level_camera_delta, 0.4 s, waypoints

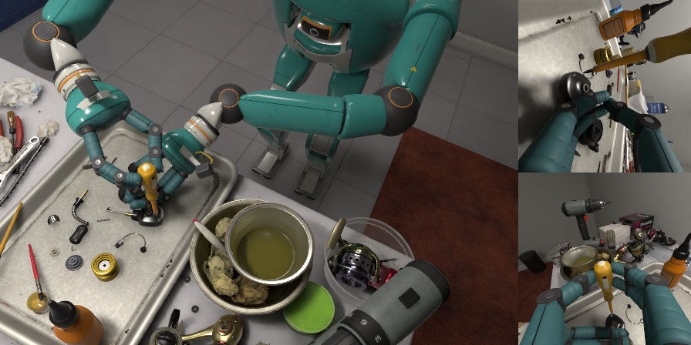R -121 469 326, 64 34 -68, -75 10 -66, 17, tips 0 -18 145, 12 15 146, -12 17 146. L -160 592 355, -66 38 -65, -48 -88 -2, 0, tips 0 7 145, 12 -1 146, -12 -2 146. Camera 1375, 8 81 58, 100 -9 0

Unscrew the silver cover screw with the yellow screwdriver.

R494500497500502500484t500517493i500487495m500487495 L500501505501526499500t500498499i500500500m500501500
